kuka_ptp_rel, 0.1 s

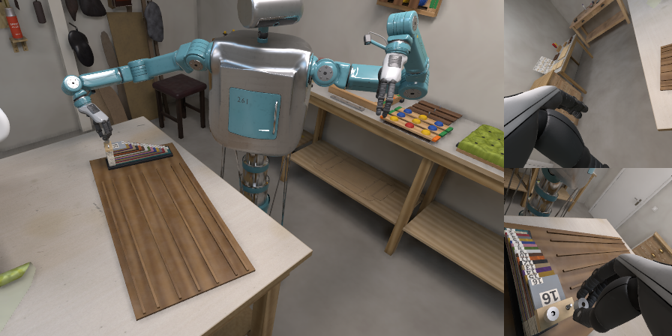R joints -24 64 40 70 101 -102 -105, 239 -598 164, 0 0 -100, 29 96 0, 10, tips 14 34 124, 24 60 125, 6 58 126. L joints 21 88 38 122 98 -106 32, 315 411 510, 0 0 -100, -100 0 0, 96, tips 15 12 123, 21 -106 124, 4 -106 125. Torso joints 382. Base. Camera 1312 241 937, -79 -15 -59, -23 97 5

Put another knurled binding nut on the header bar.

R: PTP_REL {A1 0.43, A2 1.08, A3 -1.75, A4 -0.11, A5 0.59, A6 -0.66, A7 -2.19}
R: GRIP(0.0)
L: PTP_REL {A1 0.03, A2 0.07, A3 0.03, A4 -0.06, A5 0.07, A6 -0.01, A7 -0.01}
